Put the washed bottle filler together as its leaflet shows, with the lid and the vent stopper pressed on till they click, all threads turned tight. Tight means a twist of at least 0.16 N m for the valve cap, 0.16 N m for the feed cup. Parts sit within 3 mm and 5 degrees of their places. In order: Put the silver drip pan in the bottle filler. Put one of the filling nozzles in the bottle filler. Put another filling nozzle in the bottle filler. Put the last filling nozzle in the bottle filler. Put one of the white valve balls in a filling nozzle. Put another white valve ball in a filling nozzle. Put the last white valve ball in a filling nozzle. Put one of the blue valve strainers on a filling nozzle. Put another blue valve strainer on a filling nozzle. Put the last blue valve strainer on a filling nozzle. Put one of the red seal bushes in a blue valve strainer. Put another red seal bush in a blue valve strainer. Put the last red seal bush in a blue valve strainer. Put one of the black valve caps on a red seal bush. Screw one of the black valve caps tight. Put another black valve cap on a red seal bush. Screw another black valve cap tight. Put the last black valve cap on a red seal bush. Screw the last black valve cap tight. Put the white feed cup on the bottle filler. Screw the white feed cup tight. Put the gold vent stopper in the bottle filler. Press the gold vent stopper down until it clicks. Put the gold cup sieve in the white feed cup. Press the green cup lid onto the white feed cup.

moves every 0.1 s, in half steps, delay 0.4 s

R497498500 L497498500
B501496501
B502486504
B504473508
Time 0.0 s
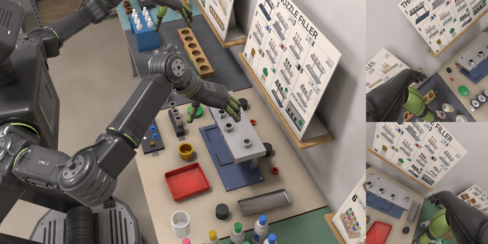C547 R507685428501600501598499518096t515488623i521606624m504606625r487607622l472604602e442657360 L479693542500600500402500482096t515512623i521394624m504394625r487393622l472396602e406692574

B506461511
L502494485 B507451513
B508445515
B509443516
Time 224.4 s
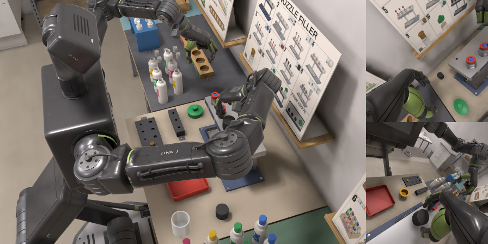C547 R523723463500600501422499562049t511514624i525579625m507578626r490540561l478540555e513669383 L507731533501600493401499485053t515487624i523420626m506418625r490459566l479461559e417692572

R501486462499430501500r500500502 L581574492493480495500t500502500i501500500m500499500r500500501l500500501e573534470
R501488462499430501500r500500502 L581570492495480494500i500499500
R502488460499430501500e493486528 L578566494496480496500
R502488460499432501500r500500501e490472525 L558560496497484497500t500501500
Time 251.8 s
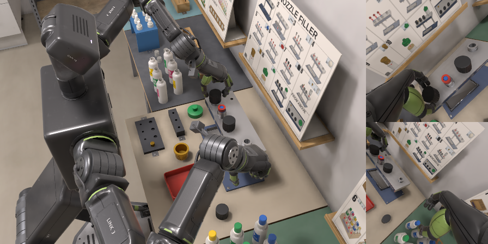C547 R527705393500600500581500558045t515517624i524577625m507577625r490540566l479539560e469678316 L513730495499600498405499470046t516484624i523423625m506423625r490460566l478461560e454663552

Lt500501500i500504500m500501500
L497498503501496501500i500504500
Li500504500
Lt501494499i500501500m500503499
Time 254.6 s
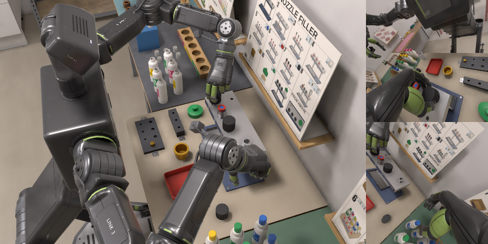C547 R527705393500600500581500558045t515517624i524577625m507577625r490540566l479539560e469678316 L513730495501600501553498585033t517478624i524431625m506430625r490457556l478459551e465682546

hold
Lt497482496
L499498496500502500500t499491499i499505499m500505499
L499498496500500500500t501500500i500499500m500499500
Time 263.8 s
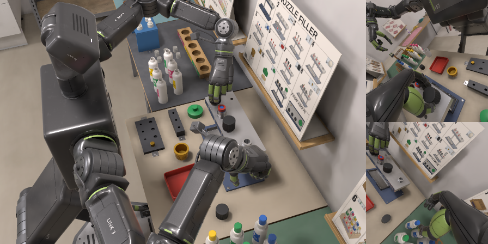C547 R527705393500600500581500558045t515517624i524577625m507577625r490540566l479539560e469677316 L514730494499600501520499598033t514480624i523431625m506432625r490459565l479461558e457673552

L494496500500572500500r500500497l500500498
L494496500500546500500l500500498
Lr500499497l500500498
hold
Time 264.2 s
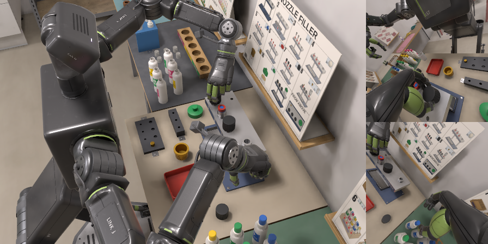C547 R527705393500600500581500558045t515517624i524577625m507577625r490540566l479539560e469677316 L514730494500600500547500588032t514478624i523431625m506432625r490460561l479460555e464675547

Lt503464487r500499498l500499498
L496496501500508500500
L496498501500540500500
L496498501500568500500r500499499l500499499e532496452
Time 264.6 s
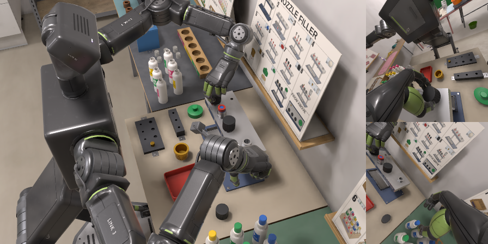C547 R527705393500600501581500558045t515517624i524577625m507577625r490540566l479539560e469677316 L513730494500600500569500572032t514478624i523431625m506432625r490459558l479460553e467676543

L496496501500552500500
hold
L496498501500504500500
hold
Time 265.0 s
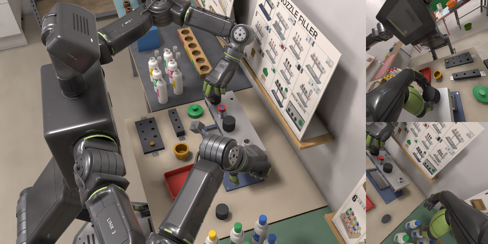C547 R527705393500600500581500558045t515517624i524577625m507577625r490540566l479539560e468677316 L513730494500600500581500558032t513478624i523431625m506432625r490459557l478459551e471676538

L497496503500506500500
L497496503500538500500
L497498503499568499500
L497496503500552500500
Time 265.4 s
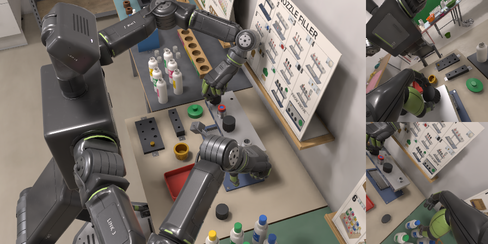C547 R527705393500600500581500558045t515517624i524577625m507577625r490540566l479539560e469677316 L513730494500600501590500544032t513478624i523431625m506432625r490458556l478459551e472675536

hold
hold
hold
hold
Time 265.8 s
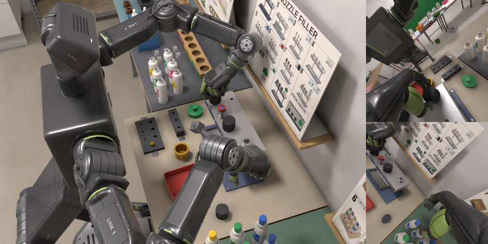C547 R527705393500600501581500558045t515517624i524577625m507577625r490540566l479539560e469677316 L513730494500600500599500514032t513478624i523431625m506432625r490458556l478459551e475676531

L497498503499502499500t502481496i499509498m500508498
L497498503499504499500t501500500i500501500m500501500
Lt500502500i500498500m500498500
L499498501500496500500t500503500i500496500m500496500
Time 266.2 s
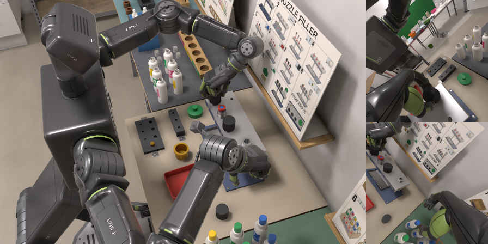C547 R527705393500600500581500558045t515517624i524577625m507577625r490540566l479539560e469677316 L513730494500600501599500511032t513478624i523431625m506432625r490458556l478459551e475676531

L500498503500480500500t500506500i500493500m500493500r500501502l500501501e496492504
L500498503500460500500t501504500i500494500m500493500r500503503l501502505
L499498501501434499500t502502500i500497500m500496500r500501506
L497500500500414500500t501499500r500501504
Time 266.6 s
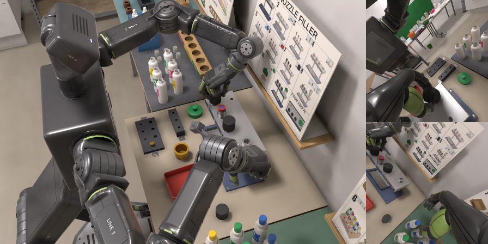C547 R527705393500600501581500558045t515517624i524577625m507577625r490540566l479539560e469677316 L513730495500600500599500511038t513481624i524428625m506429625r490458556l478459551e475676531

L497498503500404500500t501499500r500501503l500500502e455496561
L499496501500402500500t501494500i500505500m500505500r500500505l500500504
L499496499500400500500
L496498496499408499500i500505500m500505500e437486559
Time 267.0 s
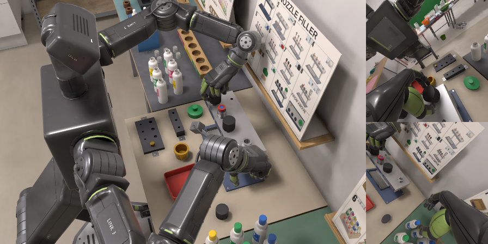C547 R527705393500600501581500558045t515517624i524577625m507577625r490540566l479539560e469677316 L513730495500600501585499553047t514484624i524423625m506423625r490460562l479461555e471676538

L496496498499442499500t500500501i500505500m500505500
Lt501501500i500505500m500505500
Li500506500m500505500
Lt501491498i500503499m500503498r500500499
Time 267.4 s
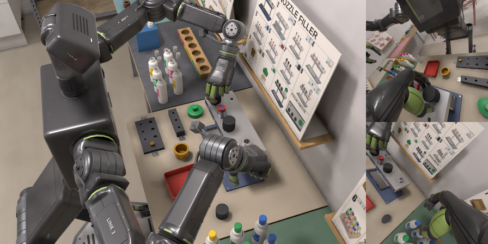C547 R527705393500600500581500558045t515517624i524577625m507577625r490540566l479539560e469677316 L514730495500600501524499597038t514481624i524428626m506428625r490460566l479461559e459674551

Lt502476495i499508498m500508497r500500497l500500498
L497498503499506499500t503464489i498514495m499513494
L496498501500530500500t504463488i498517495m499515494r500500497l501500497
L496498498500558500500t504464487i498518494m500517493r500500497
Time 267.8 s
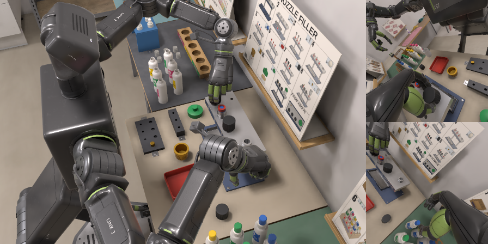C547 R527705393500600501581500558045t515517624i524577625m507577625r490540566l479539560e469677316 L513730494500600501520499598036t515482624i524431626m506432626r490460566l479461559e457673552

L497498500500574500500r500500497l501499498e551510452
L497498500500572500500r500500497l500500498
L496498501500546500500r500500497l500500498
L496498501
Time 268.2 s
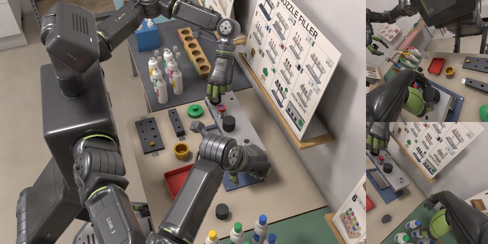C547 R527705393500600500581500558045t515517624i524577625m507577625r490540566l479539560e469677316 L513730495500600501541499591032t515478624i524431625m506432625r490460562l479461556e461675549

Lt503465487r500499497l500499498
hold
L496498501500506500500
L496498501500538500500r499499499l500499499e523500472
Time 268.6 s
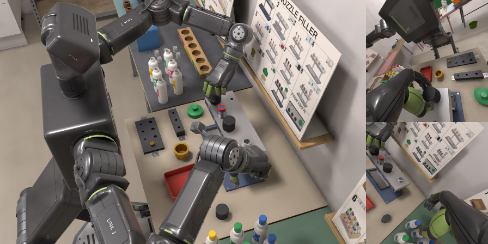C547 R527705393500600501581500558045t515517624i524577625m507577625r490540566l479539560e469677316 L513730494500600501569499572032t515478624i525431625m507432625r491460559l479460554e467676543

L496498501500568500500
L496498501500552500500
L499498501500520500500r500498499l500499499
L497498503
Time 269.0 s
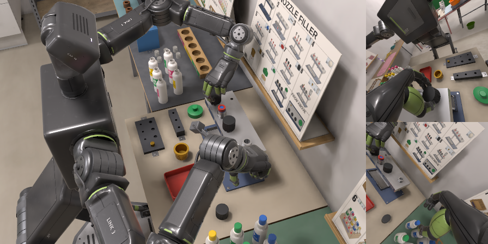C547 R527705393500600500581500558045t515517624i524577625m507577625r490540566l479539560e468677316 L513730494500600501577499564032t514478624i525431625m507432625r490459557l479459552e469676541

hold
L497498503500506500500
L497498503500538500500e513492475
L497498503500568500500
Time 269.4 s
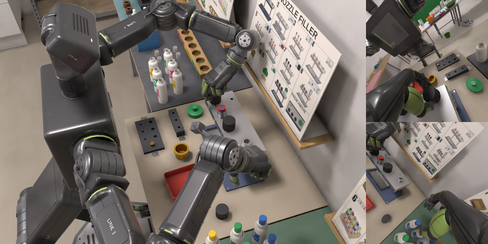C547 R527705393500600501581500558045t515517624i524577625m507577625r490540566l479539560e469677316 L513730494500600501590499544032t515478624i525431625m507432625r490457556l478458551e472676536

L497498503500552500500
hold
hold
L499498501500500500500
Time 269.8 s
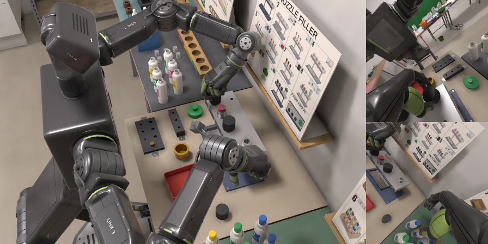C547 R527705393500600500581500558045t515517624i524577625m507577625r490540566l479539560e469677316 L513730494501600501598499519032t514478624i525431625m507431625r490457556l478458551e475675532

hold
Lt504473492i497514496m499513495
L497498503500502500500t501491498i499505499m500505499
L497498503500504500500t500501500i500499500m500499500
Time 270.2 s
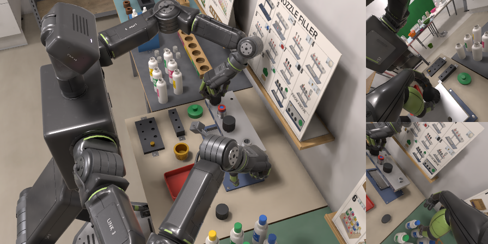C547 R527705393500600500581500558045t515517624i524577625m507577625r490540566l479539560e469677316 L513730495500600501599500511032t514478624i525431625m507431625r490457556l478458551e475676531

Lt500503500i500497500m500497500
L499498501500496500500t500504500i500495500m500495500
L499498501500480500500t500505500i499493500m500493500r500502504l501502503
L500498503500460500500t501503500i499495500r500501503l501503504e492500515
L499498501501434499500t501501500i499498500r500502507l500501503
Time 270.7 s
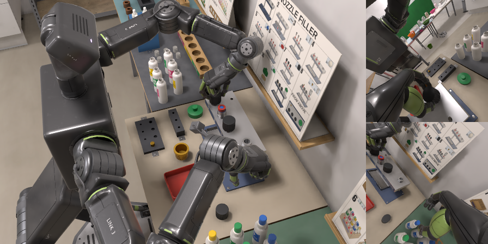C547 R527705393500600500581500558045t515517624i524577625m507577625r490540566l479539560e469677316 L513730495500600501600500509036t514480624i525430625m507430625r490457556l478458551e475676531

L499498501501414499500t501499500r500500504l500501502e469500549
L497498503500404500500r500500504l500500502
L497496503499402499500t500495500i500505500m500505500r500501504l501501505e447494566
L496498498499402499500
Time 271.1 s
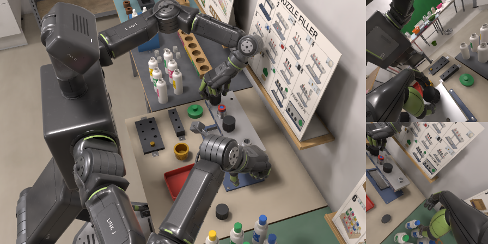C547 R527705393500600500581500558045t515517624i524577625m507577625r490540566l479539560e469677316 L514730495500600501595500530047t515485624i524423625m507423625r490458559l479460554e473676535

L496498496499406499500t500495500i500505500m500505500e437484559
L496498498499442499500t500496500i500505500m500505500
L497496500497478500500t501501500i500505500m500505500
Li500501500m500505500
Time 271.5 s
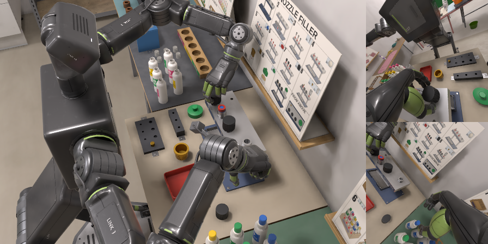C547 R527705393500600500581500558045t515517624i524577625m507577625r490540566l479539560e469677316 L514730495500600502553499585041t515482624i524426625m507425625r490460565l479461558e462675548

L497498500500500500500t502493499i499503499m500502499
Lt502478496i499509498m499507497r500500498l500500498
L496498501500506500500t503466490i498515496m499512495r500500497l500500497
L496498501500532500500t504463488i498517495m499515494r500500497
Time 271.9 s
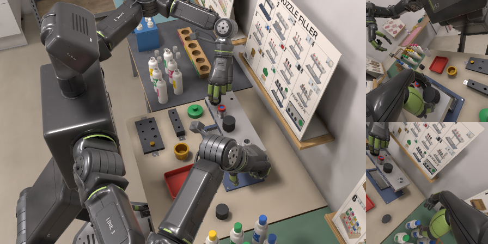C547 R527705393500600500581500558045t515517624i524577625m507577625r490540566l479539560e469677316 L513730494499600501520500598036t514482624i524430626m507431626r490460566l479461560e457673553

L497498500500560500500i498519494m500516493r500500497l501499497
L497498500500572500500m500516494r500500497e551510452
L497498500499570499500r500500497l501499498
L496498501500544500500r500500497l500500498
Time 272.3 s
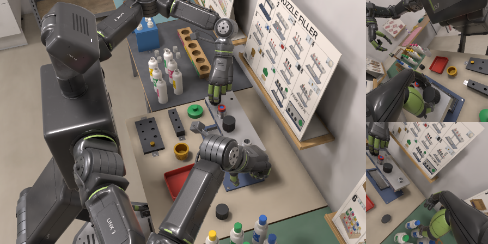C547 R527705393500600500581500558045t515517624i524577625m507577625r490540566l479539560e469677316 L513730495499600501524499597032t513479624i524431625m506432625r490460564l479461557e459674551

L496498501500516500500
Lt502464487r500499497l500500498
hold
L496498501500508500500
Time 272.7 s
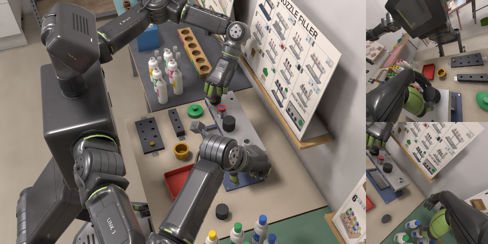C547 R527705393500600501581500558045t515517624i524577625m507577625r490540566l479539560e469677316 L513730494500600501567499574032t515479624i525431625m507433625r490460560l479460555e467676543

L496498504500540500500r499499499l500499499e520494471
L496498504500568500500
L497498503500552500500
Lt500464487r500499499l500499499
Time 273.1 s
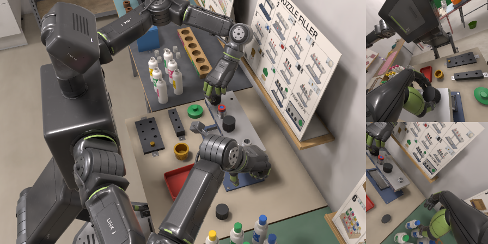C547 R527705393500600500581500558045t515517624i524577625m507577625r490540566l479539560e469677316 L513730494500600501569499572032t516479624i525431625m506433625r491459557l479460552e468676542

L496498504500504500500
Lt497465487r500498499
L496498504501506501500
L496498504500526500500
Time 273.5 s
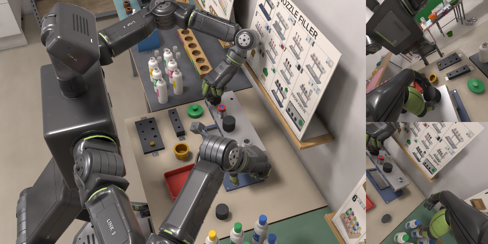C547 R527705392500600501581500558045t515517624i524577625m507577625r490540566l479539560e469677316 L513730494500600500589499545032t518478624i524430625m506433625r490459557l478459552e472676536

L496498504500542500500t497464487m500514494
L496498504501532499500
L497498505t494465487
Lt491465487
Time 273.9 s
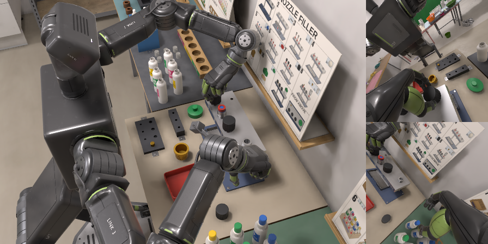C547 R527705393500600500581500558045t515517624i524577625m507577625r490540566l479539560e469677316 L513730494500600500592500538032t518478624i524430625m506433625r490457556l478458551e473676535

L497498505501504501500
hold
Lt489465487
L497498505500506500500
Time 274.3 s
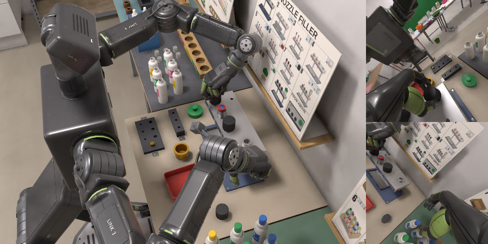C547 R527705393500600501581500558045t515517624i524577625m507577625r490540566l479539560e469677316 L513730494501600500596499526031t521478624i524430625m505434625r490457556l478458551e474676533

L495498507500526500500e505488485
L495498507501544499500t488465486e510480475
L495498507501536499500e510488481
L497498508t485465486e505496490
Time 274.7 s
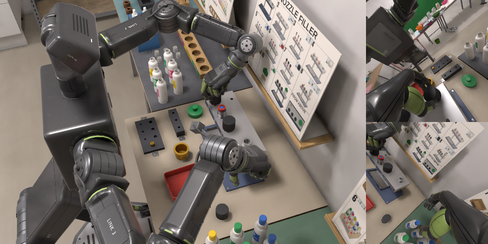C547 R527705393500600501581500558045t515517624i524577625m507577625r490540566l479539560e469677316 L513730494500600500597500525031t520478624i524430625m505434625r490457556l478458551e474677533

Le503500495
hold
R496500504t500498500i500502500m500503500 Lt491472491i499516496m501509496
R491524511500498500500 L497498508503508500500t495491498i500505499m501503499
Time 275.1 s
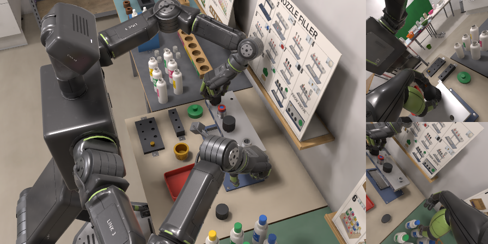C547 R527705392500600501581500558045t515517624i524577625m507577625r490540566l479539560e469677316 L513730494501600500600499507031t523478624i524430626m504435625r490457556l478458551e476674530

R485554519500494500500i500502500 L497498508503510500500t500501500i500499500m500499500
R479582527500492500500 Lt499503500i500497500m500496500
R474600531500492500500 L497498508501504499500t498505500i500495500m500494500
R473608535500490500500 Lt495506500i500493500m501490500r500502504l500502504
